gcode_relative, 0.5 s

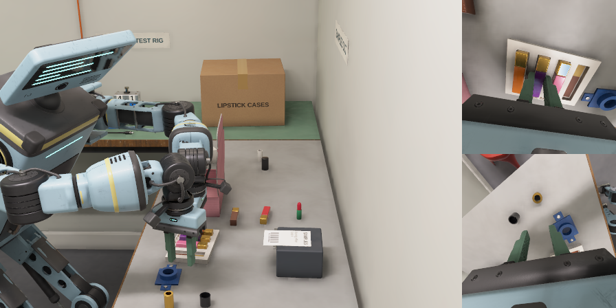R 642 -243 99, 0 0 -100, -100 4 0, 38. L 571 -16 29, -1 1 -100, 19 -98 -1, 18. Base. Camera 1192 -1338 818, -34 87 -36, 93 35 -2

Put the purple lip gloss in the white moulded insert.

T2 G91 G1 X0.0 Y0.0 Z0.0 A0.0 B-0.2 C0.0 S33.2
